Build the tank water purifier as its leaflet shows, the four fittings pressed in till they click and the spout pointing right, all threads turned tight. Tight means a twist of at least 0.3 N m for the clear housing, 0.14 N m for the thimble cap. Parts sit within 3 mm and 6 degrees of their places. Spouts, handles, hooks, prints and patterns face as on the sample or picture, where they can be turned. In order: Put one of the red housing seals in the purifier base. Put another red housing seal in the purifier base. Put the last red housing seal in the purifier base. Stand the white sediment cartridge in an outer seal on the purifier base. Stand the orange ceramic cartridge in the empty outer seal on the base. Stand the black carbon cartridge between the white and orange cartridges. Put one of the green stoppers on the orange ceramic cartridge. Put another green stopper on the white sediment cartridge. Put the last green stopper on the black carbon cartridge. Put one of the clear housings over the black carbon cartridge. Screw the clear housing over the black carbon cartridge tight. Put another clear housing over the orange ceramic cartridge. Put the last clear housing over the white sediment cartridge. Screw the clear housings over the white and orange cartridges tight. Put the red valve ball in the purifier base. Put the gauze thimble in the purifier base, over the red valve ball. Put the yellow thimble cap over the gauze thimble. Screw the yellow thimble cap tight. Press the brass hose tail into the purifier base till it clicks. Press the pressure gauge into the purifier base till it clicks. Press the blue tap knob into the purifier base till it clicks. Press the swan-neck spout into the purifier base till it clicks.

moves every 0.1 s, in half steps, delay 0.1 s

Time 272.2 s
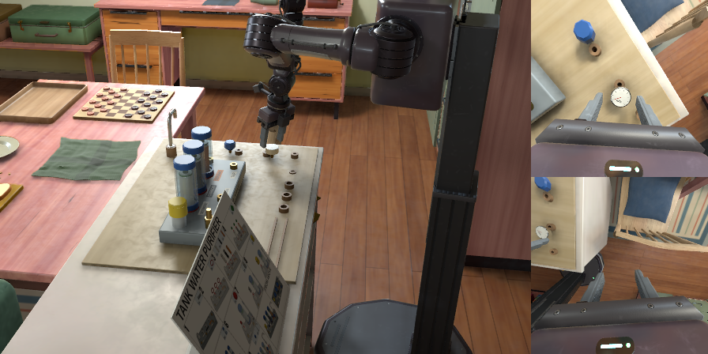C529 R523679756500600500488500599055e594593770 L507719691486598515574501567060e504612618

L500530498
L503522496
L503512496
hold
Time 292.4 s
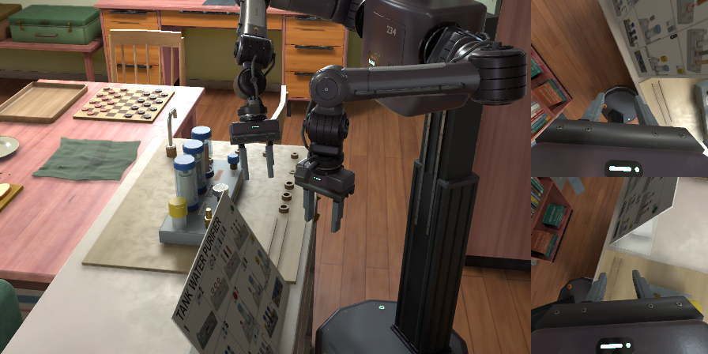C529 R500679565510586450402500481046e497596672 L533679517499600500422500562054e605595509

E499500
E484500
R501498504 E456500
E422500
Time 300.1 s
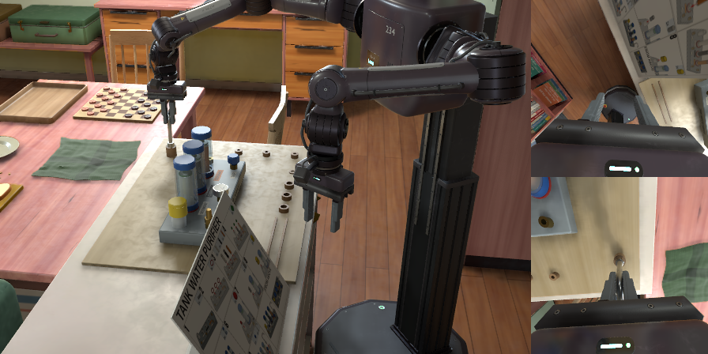C529 R428700696500600497401500513011e499605713 L532679517500600500422500562054e605595509

R556450452
R577470431
R586480420502500498500
R590482416502502498500
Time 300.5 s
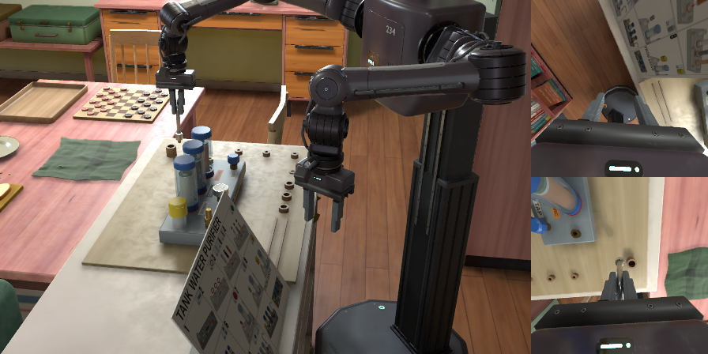C529 R441690684499600498401500513011e504601722 L533679517500600500422500562054e605595509

R586484420502500498500
R578486427502500498500e497482488
R560498448e495478484
R536510471e493494485
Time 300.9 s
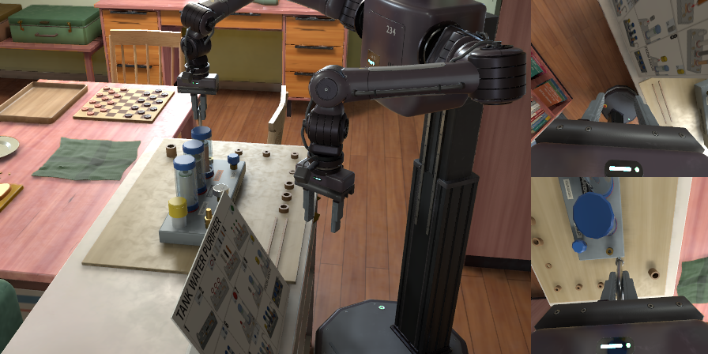C529 R458687667500600500401500514011e505598722 L533679517500600500422500562054e605595509

R517516487
R506514498
R502510502
R502508502
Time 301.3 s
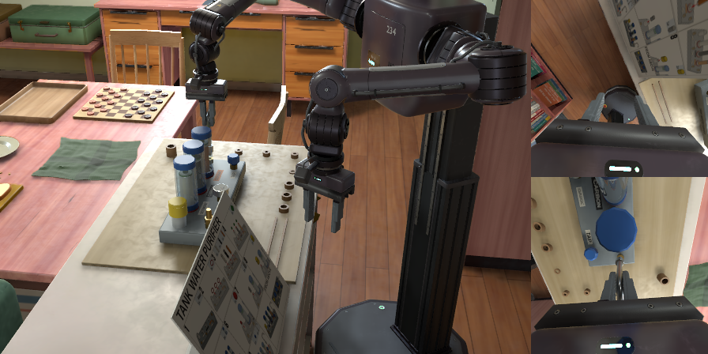C529 R461691664500600500401500514011e504599721 L533679517500600500422500562054e605595509

hold
hold
hold
hold
hold
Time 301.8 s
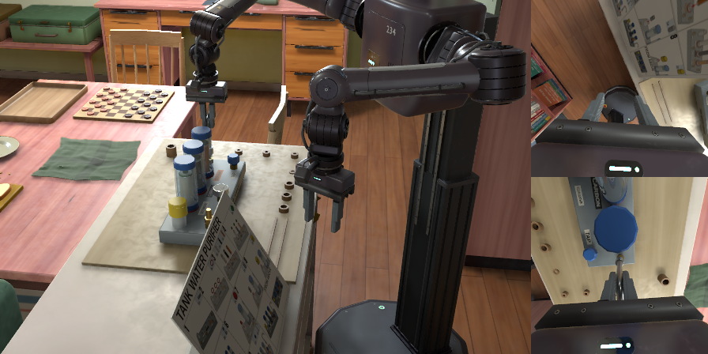C529 R461692664500600499401500514011e504599721 L533679517500600500422500562054e605595509

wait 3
R502502500500498502500
R502504500
R502506502
R502506502
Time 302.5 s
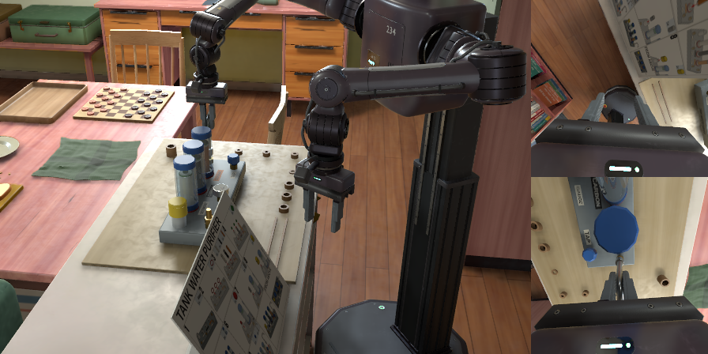C529 R461693664499600499401500513011e504599721 L533679517500600500422500562054e605595509

R502506502
R502506500
R502504500
hold
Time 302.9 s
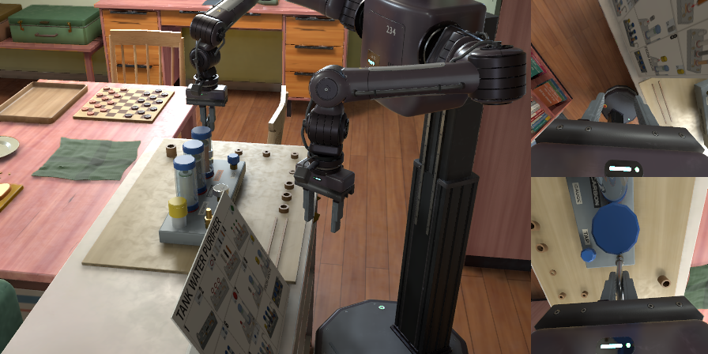C529 R461694664499600500401499513011e504600721 L533679517500600500422500562054e605595509

hold
R504506500
R504516500
R504522500
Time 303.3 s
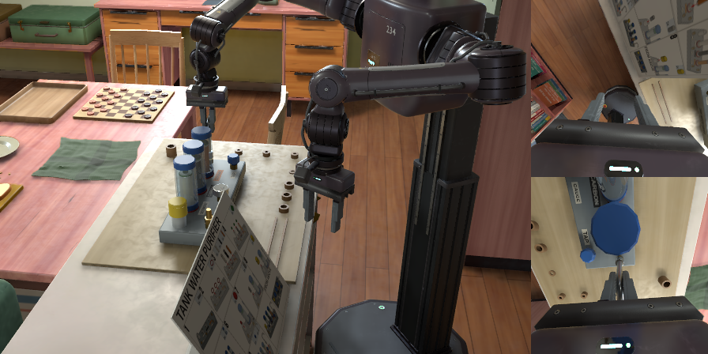C529 R461696664499600500401499513011e503601721 L533679517500600500422500562054e605595509

R504526500500500500500
R504536500
R506542502
R506544502
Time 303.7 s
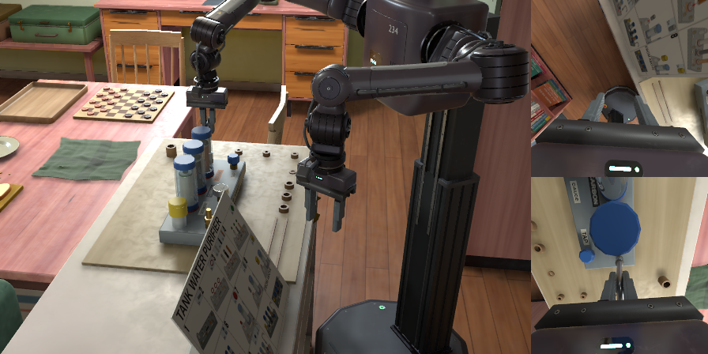C529 R461696664499600500401499513011e503601719 L533679517499600500422499562054e604595509

hold
hold
hold
R506532502
R504520502
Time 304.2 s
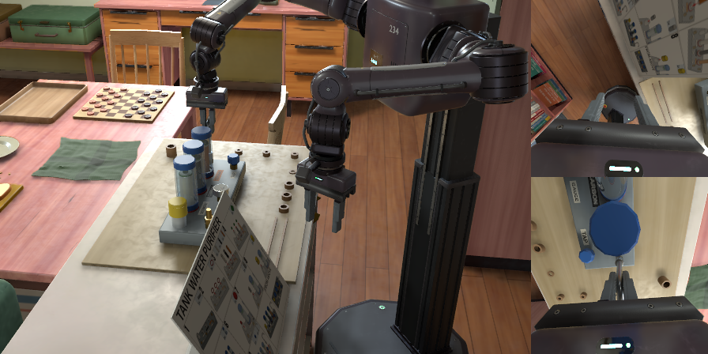C529 R461696664499600500401499513011e503601719 L533679517499600500422500562054e604595509

R504508500
R506498500
R506496500
hold
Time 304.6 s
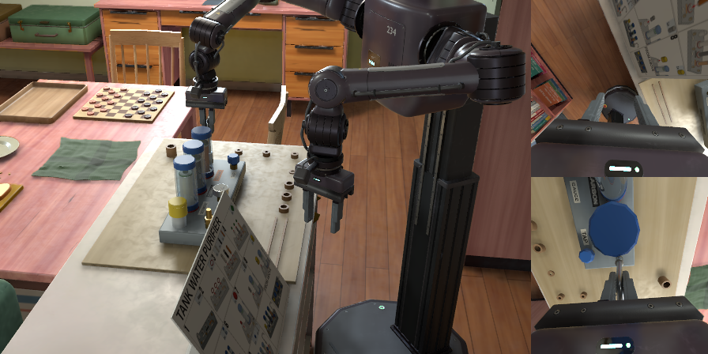C529 R461696664499600500401499513011e503601720 L532679517500600500422500562054e605595509

hold
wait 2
R504496500500500500513
hold
hold
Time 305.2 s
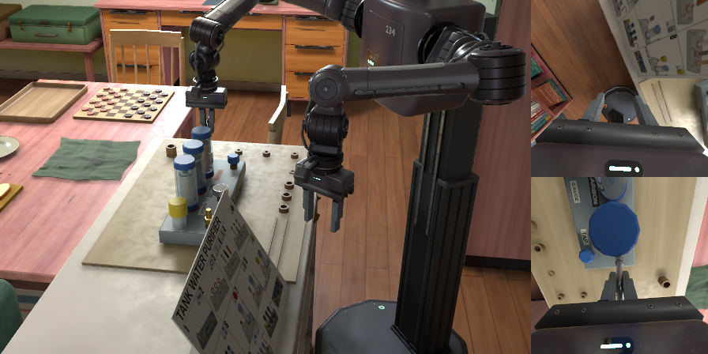C529 R461696664499600500401499513011e503601720 L533679517500600500422500562054e605595509

hold
hold
hold
R502490502
